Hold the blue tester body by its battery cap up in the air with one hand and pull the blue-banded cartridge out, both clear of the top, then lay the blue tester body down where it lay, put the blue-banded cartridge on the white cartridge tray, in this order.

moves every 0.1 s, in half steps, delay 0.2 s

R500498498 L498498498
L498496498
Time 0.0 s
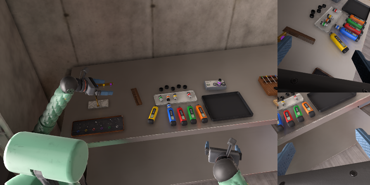C541 R578724413523548585597497476110e593724246 L446710507579547541547497412110e328786482

L500494498
L500492498
Re501496504 L498488498e502490500
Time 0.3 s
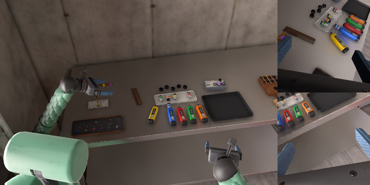C541 R578724413523548585597497476110e593724246 L446710507579547540547497412110e328785483

L498486498e502488498
Re500492502 L497484497e502486498
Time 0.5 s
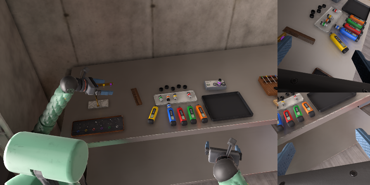C541 R578724413523548585597497476110e593723246 L446710507579547540547497412110e328784483

Re500494502 L499482496e500484502
Re500492502 L500478498e501478504
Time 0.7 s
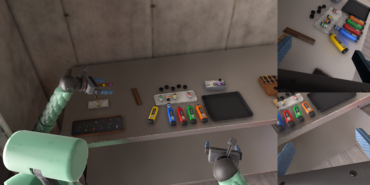C541 R578724413523548585597497476110e593722246 L446708507579547541547497412110e328784482

Re498490502 L500476498e500476502
R498500498e498488502 L498474498e502476500
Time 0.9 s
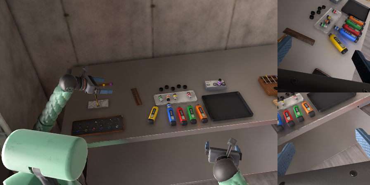C541 R578724413523548585597497476110e593721246 L446706507579547540547497412110e328781483

Re498484500 L498470498e502474502
Re498484500 L498470498e500472502
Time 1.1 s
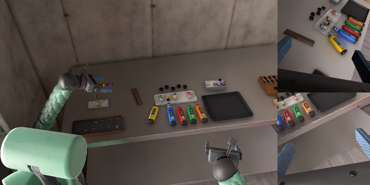C541 R578724413523547585597497476110e592719245 L446704507579547540547497412110e328778482

Re498484500 L500468498e500468502
Re498482500 L500464498e500466502
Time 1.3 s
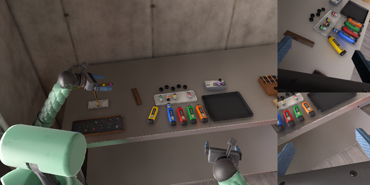C541 R578724413523548585597497476110e592717245 L446701507579547540547497412110e328776482

Re498480500 L498462498e502464502
Re498480500 L498460498e500462502
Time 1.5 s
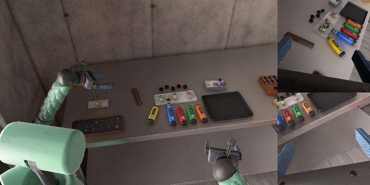C541 R578724413523548585597497476110e591715244 L446698507579547540547497412110e328772482

Re498478500 L498458498e500460502
Re498478500 L499458496e500460502
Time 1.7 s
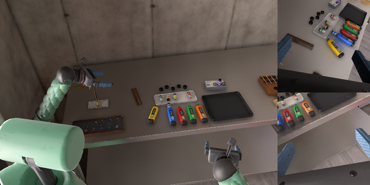C541 R578724413523548585597497476110e591712244 L446694507579547540547497412110e328768482

Re497476503 L499456496e502456502
Re497476503 L500454498e502456502
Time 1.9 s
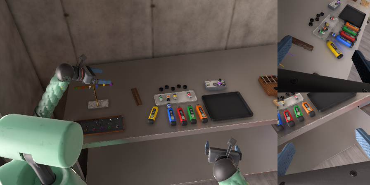C541 R578724413523548585597497476110e591711244 L446691507579547540547497412110e328766482

Re497476503 L498454498e500454502
Re497476503 L498450498e501452504
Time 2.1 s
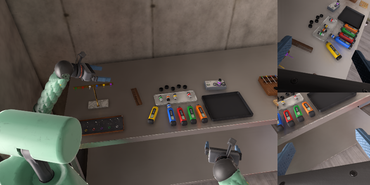C541 R578724413523548585597497476110e590707243 L446685507579547540547497412110e328759482

Re497476503 L498450498e501452504
Re497476503 L500448498e501450506
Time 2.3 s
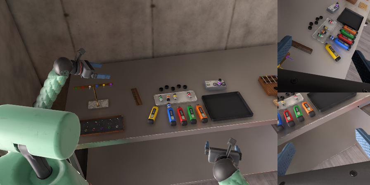C541 R578724413523548585597497476110e590704243 L446681507579547540547497412110e328755483

Re497478505 L499450496e501452506
Re497478505 L497448497e501450506
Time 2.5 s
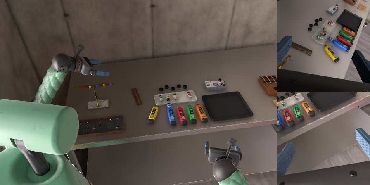C541 R578724413523547585597497476110e589701243 L446676507579547540547497412110e328749483

Re497478505 L498448498e501450506
Re497478505 L498452498e501452504
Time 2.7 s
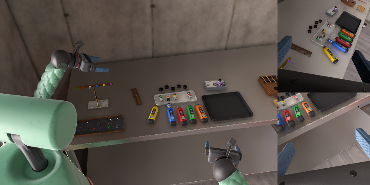C541 R578724413523548585597497476110e589698243 L446670507579547540547497412110e328744483

Re497478505 L500452498e503454503
Re497478505 L500452498e503452503
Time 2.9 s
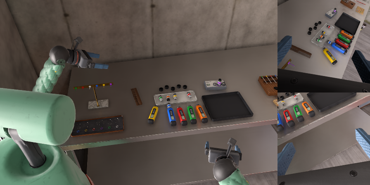C541 R578724413523548585597497476110e588695242 L446665507579547540547497412110e328739484

Re497478507 L498452498e503454503
Re497480507 L497456497e500458502
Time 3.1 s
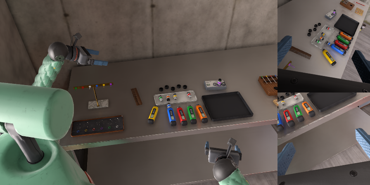C541 R578724413523548585597497476110e587693242 L446660507579547540547497412110e328734484

Re497480507 L499456496e500458502
Re495480505 L500456498e502458502
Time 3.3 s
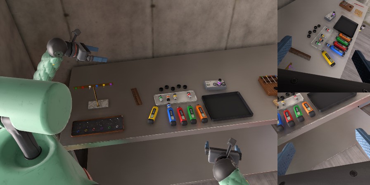C541 R578724413523548585597497476110e587690243 L446656507579547540547497412110e328730484

Re495478507 L498454498e502454502
Re495480507 L497454497e500454502
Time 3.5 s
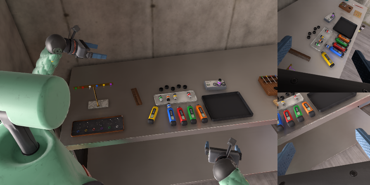C541 R578724413523548585597497476110e587689243 L446653507579547540547497412110e328728484

Re495482507 L497454497e501456504
Re495482507 L500454498e503456503
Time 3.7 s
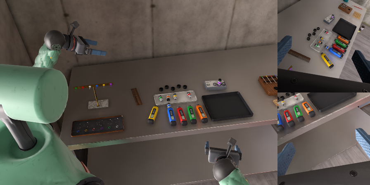C541 R578724413523548585597497476110e585685243 L446647507579547540547497412110e328721483

Re495480507 L500458498e502458500
Re495480507 L499458496e502458498
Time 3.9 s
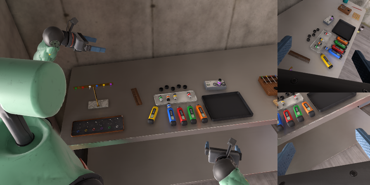C541 R578724413523548585597497476110e585683243 L446642507579547540547497412110e328717484

Re494480508 L497458497e502460498
Re494482508 L497462497e501462496
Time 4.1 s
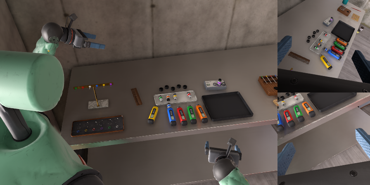C541 R578724413523548585597497476110e584681243 L446638507579547540547497412110e328712483

Re495484507 L498464498e502464498
R500496498e496484509 L498464498e502464502
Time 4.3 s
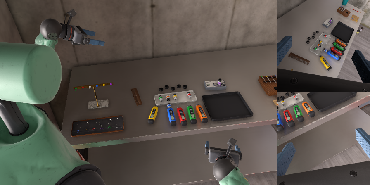C541 R578724413523548585597497476110e584679243 L446635507579547540547497412110e328710483

Re496488509 L500468498e503468503
R500496498e498490509 L499470496e501470504
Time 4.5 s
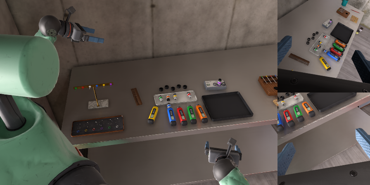C541 R578724413523547585597497476110e583677243 L446632507579547540547497412110e328707482

Re497490507 L497472497e501472504
Re497490507 L497472497e501474504
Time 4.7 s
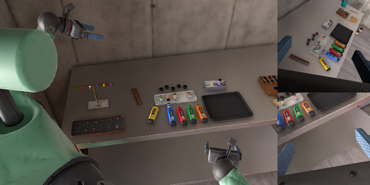C541 R578724413523548585597497476110e582675243 L446628507579547540547497412110e328702482

Re497492507 L499476496e503478503
L500478498e503478505
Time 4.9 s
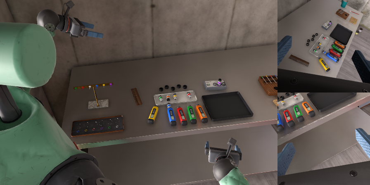C541 R578724413523548585597497476110e582675243 L446626507579547540547497412110e328701482

L498482498e501484504
R500496498 L498484498e501486504
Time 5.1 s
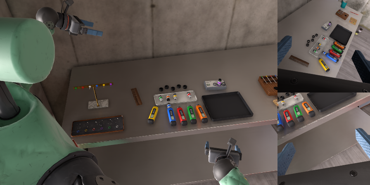C541 R578724413523548585597497476110e581673244 L446623507579547540547497412110e328698482

L497488497e501488504
L499490496e501490504
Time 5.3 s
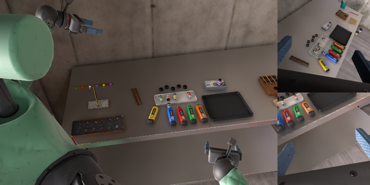C541 R578724413523548585597497476110e581673244 L446622507579547540547497412110e328697482

hold
hold
